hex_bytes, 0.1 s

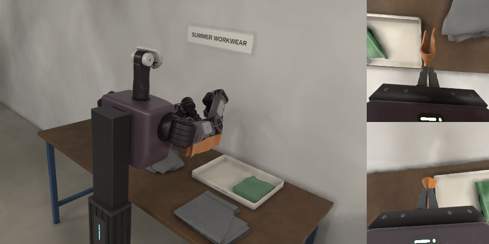R 253 710 1784, 30 90 32, 72 0 -69, 4. L 129 710 1659, 30 90 32, -72 0 69, 5. Base. Camera 1757, 3 36 93, 100 -8 0

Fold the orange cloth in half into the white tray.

800800800800800800F14800800800800800800F117F9718806
